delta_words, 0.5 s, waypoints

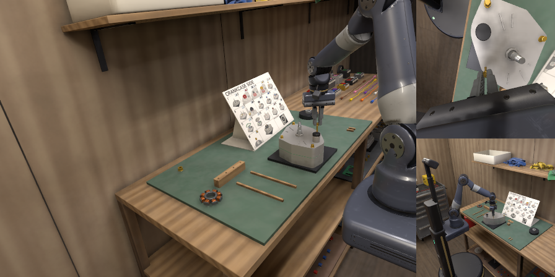R 386 427 1016, 0 100 1, -99 0 14, 9. Base. Camera 581, -5 40 92, 99 13 0

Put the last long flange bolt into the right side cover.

R down 24 close 9 B500500500
